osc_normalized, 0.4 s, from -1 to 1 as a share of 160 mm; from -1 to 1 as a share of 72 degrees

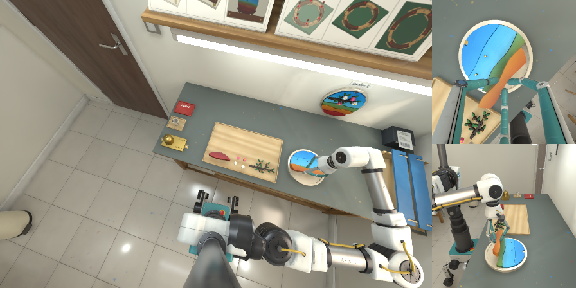R 408 -469 80, 1 1 -100, -100 2 -1, 21, tips 0 -20 199, 12 9 198, -12 9 198. Base. Camera 147 -1 944, 35 7 -93, 18 -98 -1

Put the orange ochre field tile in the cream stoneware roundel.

[-0.029, -0.057, -0.077, -0.003, 0.004, -0.001, 0.93, 0.000, 0.000, 0.000, 0.000, 0.000, 0.000, 0.000, 0.000, 0.000, 0.000, 0.000, 0.000]
